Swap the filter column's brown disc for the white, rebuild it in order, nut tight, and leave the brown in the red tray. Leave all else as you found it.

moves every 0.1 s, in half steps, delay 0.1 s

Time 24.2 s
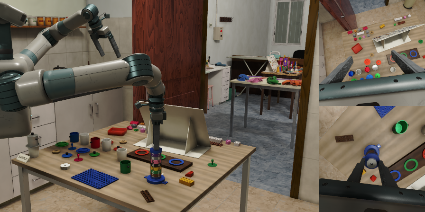C513 R494636625500600500508500600044e478535547 L428539732533587538576500435128e336515741

R500498498500654500500
R498498498500656500500
R498498498500656500500
R499498496500648500500
R499498496500608500500
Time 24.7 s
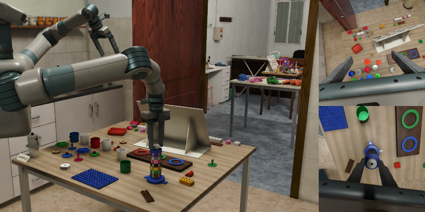C513 R494635625500600500590500544044e477529550 L428539732533587538576500435128e336515741

R499498496500556500460
R500496498500482500460
R500496498500420500469
R500496498500376500500
R500496498500356500500
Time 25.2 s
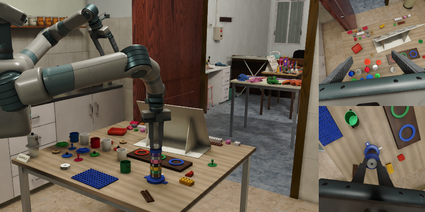C513 R494636625500600500586500551031e477530550 L428539732533587538576500435128e336515741

R500496498500348500500e508532489
R500496498500346500500
R500496498500346500500
R500496498500346500500e505524493
R500496498500346500500
